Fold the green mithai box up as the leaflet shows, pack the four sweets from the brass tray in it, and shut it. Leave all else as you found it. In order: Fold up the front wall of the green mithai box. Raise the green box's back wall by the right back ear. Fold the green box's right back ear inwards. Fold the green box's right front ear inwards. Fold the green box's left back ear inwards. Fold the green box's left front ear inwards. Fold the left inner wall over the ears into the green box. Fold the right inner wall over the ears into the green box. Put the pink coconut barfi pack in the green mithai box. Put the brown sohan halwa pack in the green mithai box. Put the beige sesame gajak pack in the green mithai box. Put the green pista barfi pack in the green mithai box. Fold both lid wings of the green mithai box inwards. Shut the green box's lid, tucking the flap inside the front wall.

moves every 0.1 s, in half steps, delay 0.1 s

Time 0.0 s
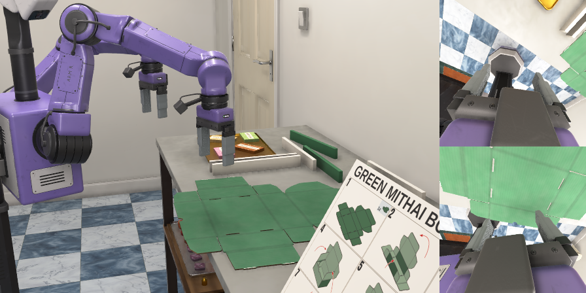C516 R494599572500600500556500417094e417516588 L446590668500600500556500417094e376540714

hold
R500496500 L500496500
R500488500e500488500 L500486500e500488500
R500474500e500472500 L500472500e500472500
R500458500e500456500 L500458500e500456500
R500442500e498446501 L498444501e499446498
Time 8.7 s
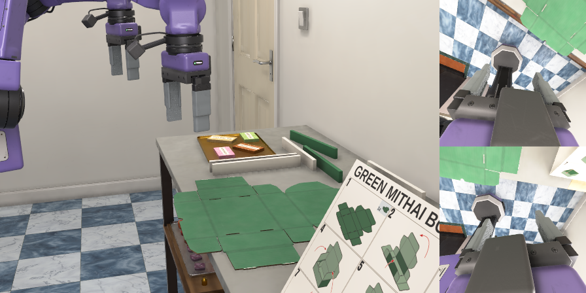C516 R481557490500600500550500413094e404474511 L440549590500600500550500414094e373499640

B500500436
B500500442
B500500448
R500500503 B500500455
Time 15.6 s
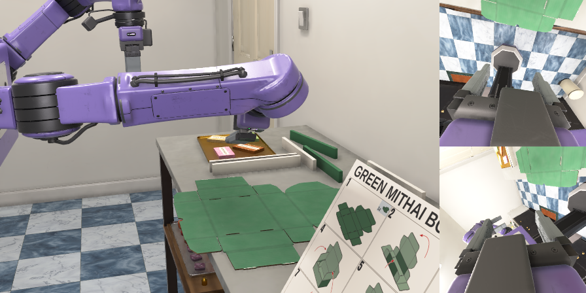C516 R504552496474537589492591460094e434537448 L449549556500600500519500402094e403499626

L511508500500498496500
L528518500499494491500
L550530499499490482500
L574542498495484474500e523534503
L597554496492482467500e531546504
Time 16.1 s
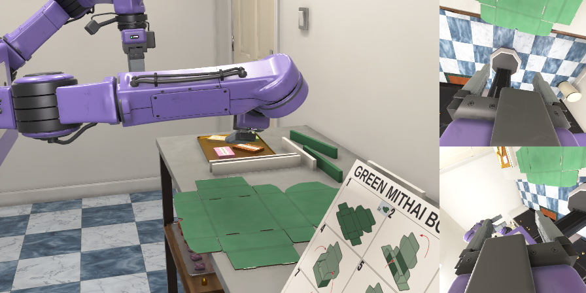C516 R504552496474537589492591460094e434537448 L454552556505600500522498403094e405501626

L614566490488478461500e536558506
L629574485485476453500e541566506
L639582476478474448500e543576505
L643586467471476443500e543586505
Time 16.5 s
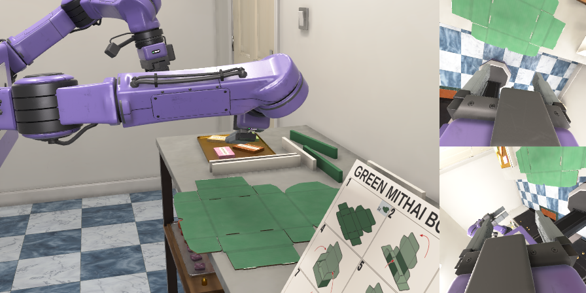C516 R504552496474537589492591460094e434537448 L472562555526596496533487406094e411510626

L640588453461480441500e543598505
L629590438452484442500e539608505
L611586422445492443500
L589576409437502447500
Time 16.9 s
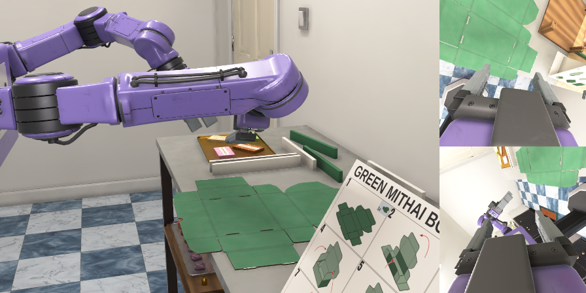C516 R504552496474537589492591460094e434537448 L491574549551585486536464414094e416521627

L565560397435516448500e517614505
L537540392437532449500e511606504
Re502500501 L507522391444546452500e506594502
L478506394455560452500e501578503
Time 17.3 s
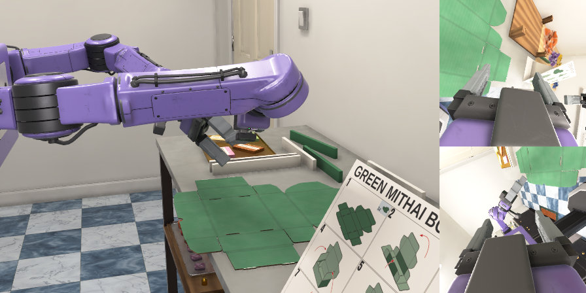C516 R504552496474537589492591460094e434537448 L505585533571554456513427433094e420542626

L456494407473574450500e498558506
L438488423491584447500e497534507
L426492448512590442500e496512511
L419508476532594442500e495490513
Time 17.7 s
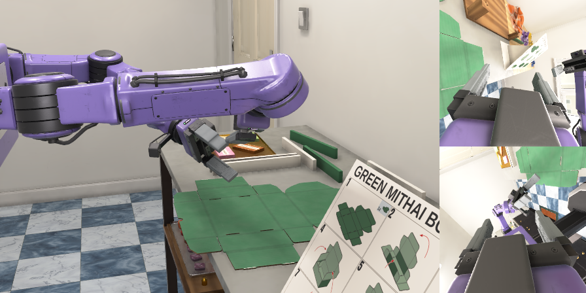C516 R504552496474537589492591460094e434537448 L499584519559528424469421447094e420549627

Re500500500 L416532505550594445500e497478514
L420560537563590452500e499472513
L430584567575582459500e497468512
L446598597581574466500e495466513
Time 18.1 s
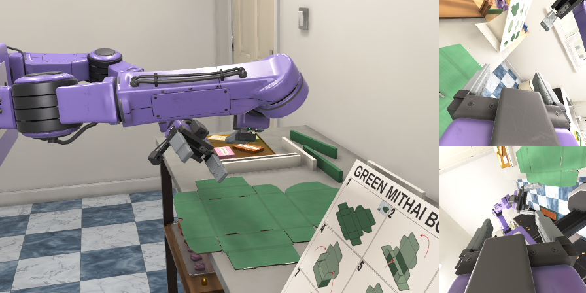C516 R504552496474537589492591460094e434537448 L487588519527536411426449457094e419545629

L462602621586564474500e496472509
L478598640586554479500e497472507
L493586650585544482500e498476506
L505572653581534485500e495474507
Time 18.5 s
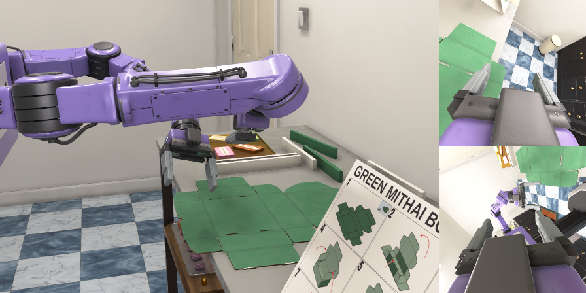C516 R504552496474537589492591460094e434537448 L480604536506569428407477470094e418541631

L511556649576526488500e495478507
L515540638567520490500e496480505
L516528621558516491500e497482503
L517516597546512493500e497486501
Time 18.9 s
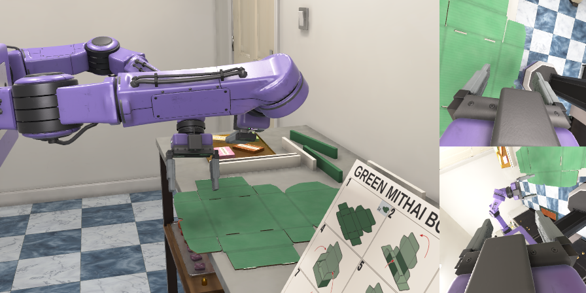C516 R504552496474537589492591460094e434537448 L482613558503591459403494478094e418539632

L513508570532508496500e501492498
L508504544520504497500e501494498
Le500498500
hold
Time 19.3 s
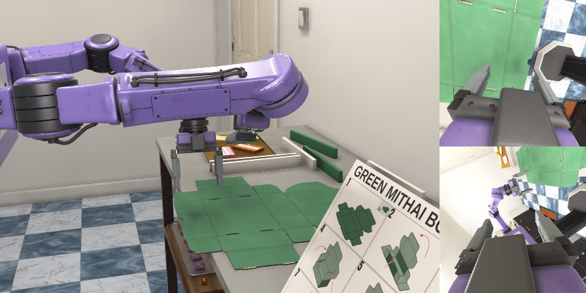C516 R504552496474537589492591460094e434537448 L484614569504597475402499482094e418538632

hold
hold
L500522500500500500476
L500546500500500500460
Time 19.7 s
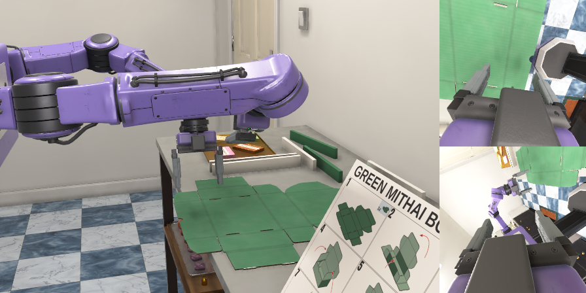C516 R504552496474537589492591460094e434537448 L484615569504597476402500482089e418538632

L500568500500500500460
L500572500500500500488
L500554500
L500532500
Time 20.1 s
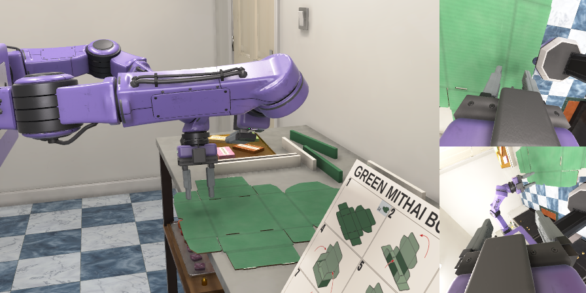C516 R504552496474537589492591460094e434537448 L484625569504597476402500482046e419543630

hold
hold
hold
hold
L499514502
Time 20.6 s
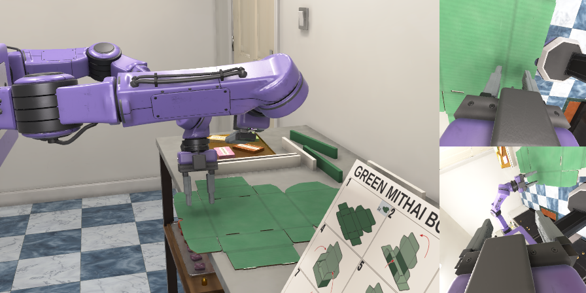C516 R504552496474537589492591460094e434537448 L484627569504597476402500482046e419544630

L497526501
L497538503
L497540503e501524496
L499530504e501522498
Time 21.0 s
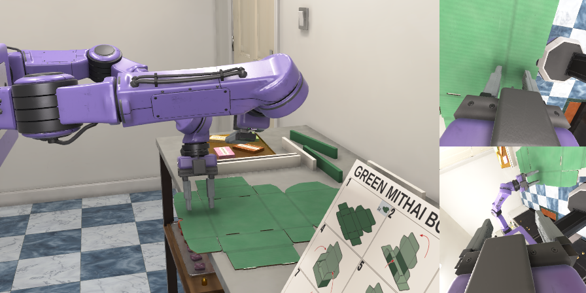C516 R504552496474537589492591460094e434537448 L483631570504597476402500482046e419546629

L496518500e499514502
L479516498e495502513
L463514496502500501500e495490517
L459514494e495488517
